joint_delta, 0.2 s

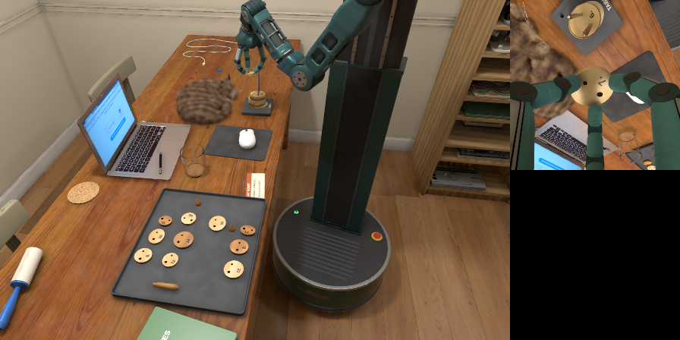R joints 105 24 110 -24 -98 -151, -77 -420 217, 0 -4 -100, 81 58 -2, 37, tips 0 -27 151, 23 13 152, -24 14 152. Torso joints 707. Base. Camera 1066 115 827, -68 -31 -67, -40 92 -2

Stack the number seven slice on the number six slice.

R559522447495512504485t500505498i491495497m510494496 B500500500
